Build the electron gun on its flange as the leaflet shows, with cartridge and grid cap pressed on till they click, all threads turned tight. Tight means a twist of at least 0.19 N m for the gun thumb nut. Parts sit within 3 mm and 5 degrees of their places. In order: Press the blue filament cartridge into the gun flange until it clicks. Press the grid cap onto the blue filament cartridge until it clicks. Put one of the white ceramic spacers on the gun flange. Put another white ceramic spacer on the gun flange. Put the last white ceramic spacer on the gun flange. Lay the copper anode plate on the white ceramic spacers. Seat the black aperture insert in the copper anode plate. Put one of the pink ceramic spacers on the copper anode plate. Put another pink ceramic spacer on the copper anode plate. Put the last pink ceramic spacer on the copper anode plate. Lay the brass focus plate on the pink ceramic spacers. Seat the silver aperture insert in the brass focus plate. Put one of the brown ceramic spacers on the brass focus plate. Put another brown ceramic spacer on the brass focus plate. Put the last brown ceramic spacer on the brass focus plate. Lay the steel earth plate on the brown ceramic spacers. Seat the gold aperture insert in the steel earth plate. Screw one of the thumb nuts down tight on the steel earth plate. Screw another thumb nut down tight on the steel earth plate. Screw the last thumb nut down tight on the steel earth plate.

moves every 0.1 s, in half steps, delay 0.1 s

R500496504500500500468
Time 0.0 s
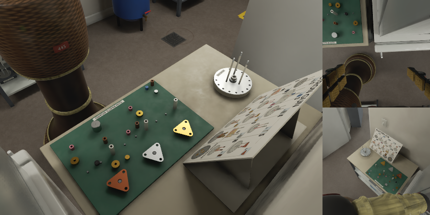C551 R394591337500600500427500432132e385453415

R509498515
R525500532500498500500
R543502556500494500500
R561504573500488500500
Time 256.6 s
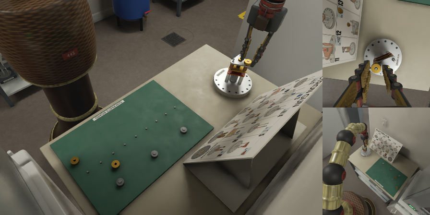C551 R579626409500600500409500541029e488507431

R496494500502388500500
R496496498500388498500
R496496500500390498500
R496496500500390500500
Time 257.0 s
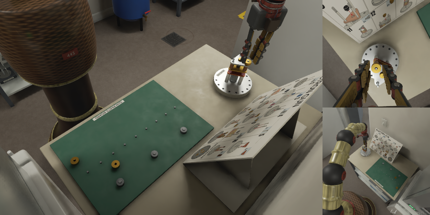C551 R579626409500600500409500459029e488506430

R498496500500388500500
R498496500500388500500
R496496500500390500500
R494496501500390500500
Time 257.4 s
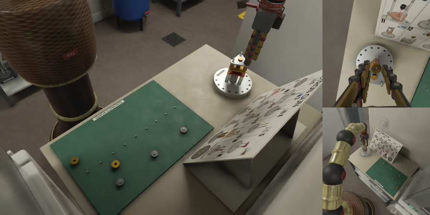C551 R579626409500600500469500405029e488507430

R496496500502388500500
R496494500502388500500
R496494500500390500500
R496496500500390500500
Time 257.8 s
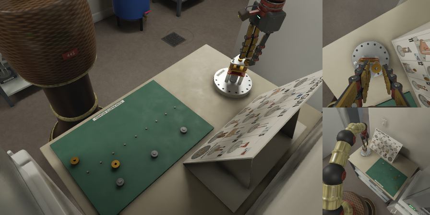C551 R579626409500600500550500414029e488507430

R496496500500388500500
R496496500500388498500
R496496500502390498500
R496496500502390500500
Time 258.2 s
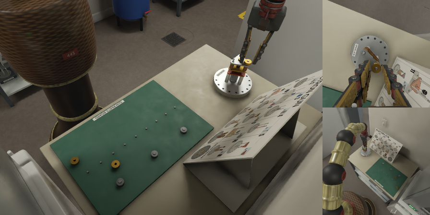C551 R579626409500600500598500480029e488507430

R496496500500390500500
R498500500500388500500
R496504500500388500500
R496502500500390498500
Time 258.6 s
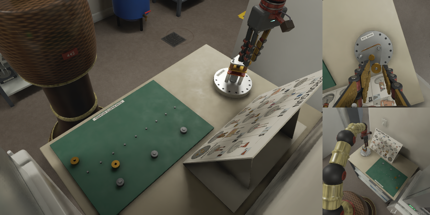C551 R579627409499600500581501559029e488508430

R496496500502398498500
R496494500502436500500
R496496500500476500500
hold
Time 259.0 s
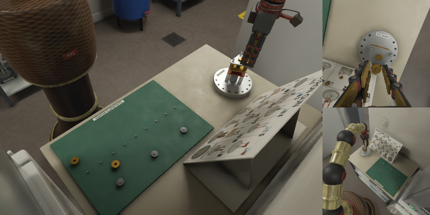C551 R579627409500600500543500590029e488508430

hold
R494496501500502500492
hold
hold
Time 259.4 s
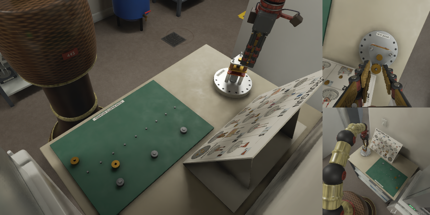C551 R579627409500600500543500590029e488507430

hold
hold
hold
R496496500500506500495
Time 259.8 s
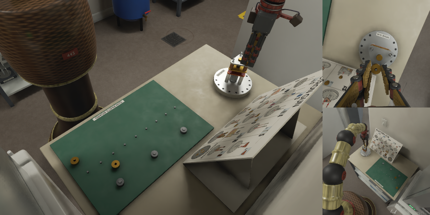C551 R579627409500600500543500590023e488508430

R496496500500546500500
R496496500500588500500
R496496500500608500500
R496496500498610500500
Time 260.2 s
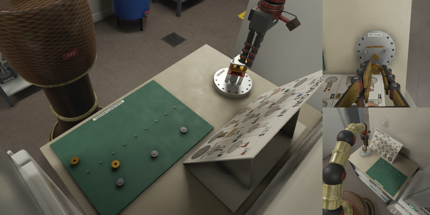C551 R579628409500600500584500555023e488508430

R496496500498610500500
R496496500498612500500
R496496500500612500500
R494496501500612500500
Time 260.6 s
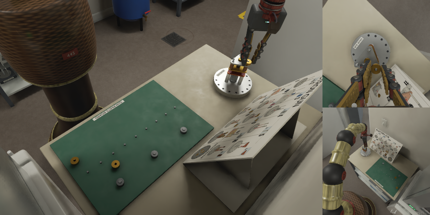C551 R579628409500600500597500475023e488507430

R494496501500612500500
R494496501500610500500
R496496500500610500500
R496496500500612500500
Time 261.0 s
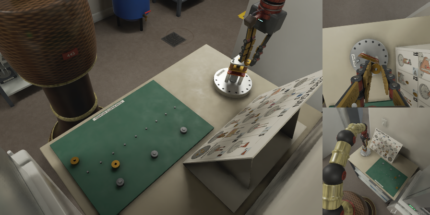C551 R579628409500600500546500411023e488507430

R496496502500612500500
R496496502500612500500
R496496502500610500500
R496496502500610500500
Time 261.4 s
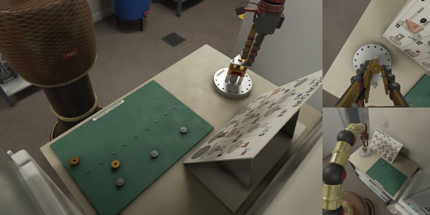C551 R579628409500600500465500406023e488508430

R496496502500612500500
R496496500500612500500
R496496500500612500500
R496496500500610500500
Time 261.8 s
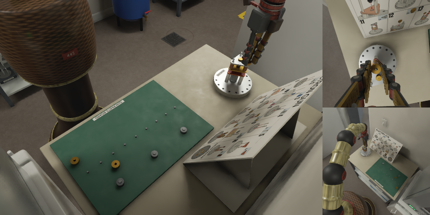C551 R579628409500600500411500454022e488508430

R498496500498610500500
R498496500498612500500
R498496500500612500500
R496496500500612498500
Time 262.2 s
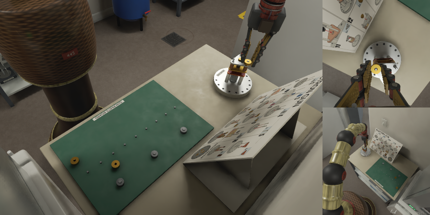C551 R579628409499600500411499545022e488508430

R496496500498612498500
R496496500498610500500
R496496500500610500500
R496496500500604500500
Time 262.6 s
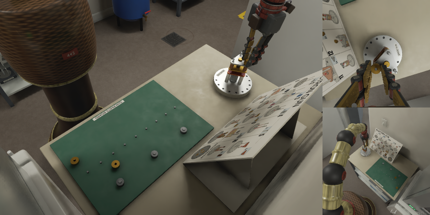C551 R579628409500600500464500593022e488508430

R496496500500566500500
hold
hold
hold
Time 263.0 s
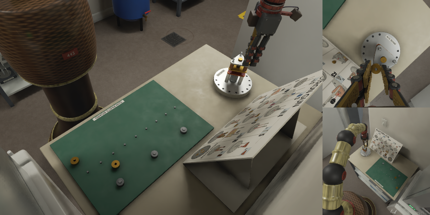C551 R579628409500600500503500600022e488508430

R496496500498500500510
R496496500498500500506
R496494500500500500500
hold
hold
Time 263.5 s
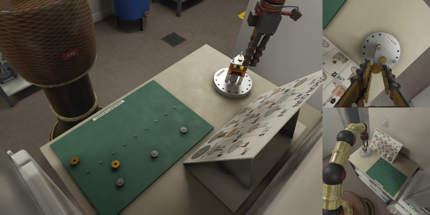C551 R579628409500600500503500600029e488508430

R496496500
R496494500500474500500
R496490500500430500500
R496488500500400498500
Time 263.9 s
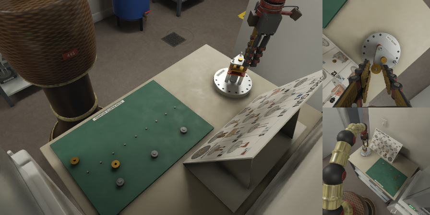C551 R579628409500600500495500600029e488508430

R496492500502392498500
R496494500502390500500
R496496500500390500500
R496496500500390500500
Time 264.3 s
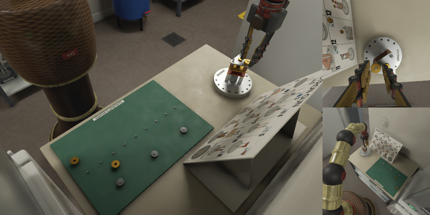C551 R579626409500600500419500559029e488507430

R496496500500390500500
R496494500500390500500
R496496500500390500500
R496496500502388500500
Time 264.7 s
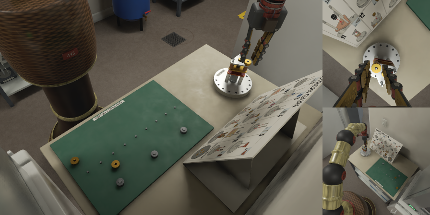C551 R579626409500600500400500491029e488507431

R496496500502388500500
R496496500500390500500
R496496500500390500500
R496498500500390500500
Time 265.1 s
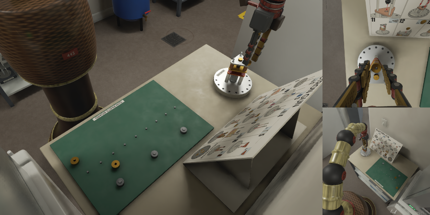C551 R579627409500600500440500420029e488507430

R496502500502390500500
R496504500502390500500
R498500498500390498500
R498496500500414498500
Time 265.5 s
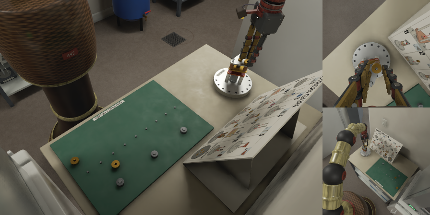C551 R579628409500600500529500404029e488508430

R494494503500458500500
hold
hold
hold
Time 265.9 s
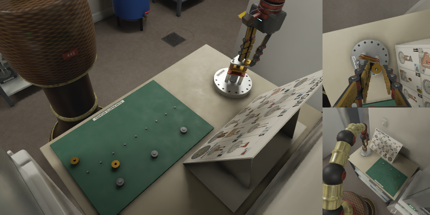C551 R579628409500600500555500416029e488507430

hold
R496498498
hold
R496496500
hold
hold
hold
R496496500500500500471
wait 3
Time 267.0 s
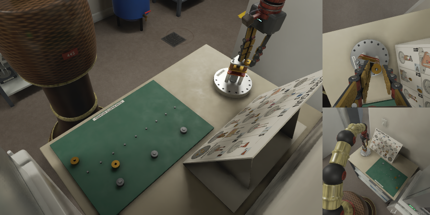C551 R579628409500600500555500416029e488508430

hold
hold
hold
hold
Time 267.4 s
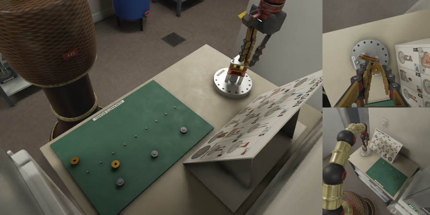C551 R579628409500600500555500416023e488508430

hold
hold
R496496500500506500500
R496496500500540500500
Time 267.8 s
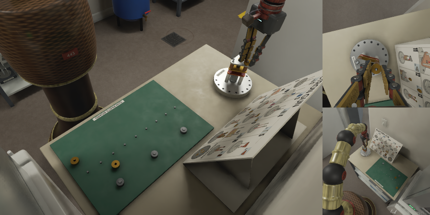C551 R579628409500600500554500416022e488508430

R496496500500576500500
R496496500500594500500
R496496500500596500500
R496496500500596500500
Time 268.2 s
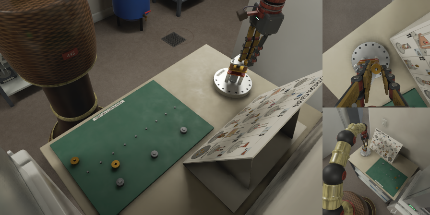C551 R579628409500600500510500401022e488508430

R496496500498596500500
R496496500498596500500
R496496500498598500500
R496496500498598500500
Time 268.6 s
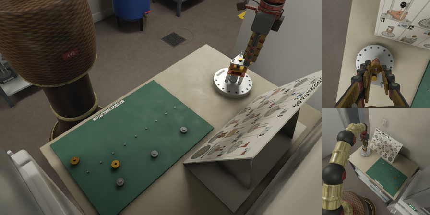C551 R579628409500600500435500424022e488508430

R496496500498596500500
R496496500500596500500
R496496500500596500500
R496496500500598500500
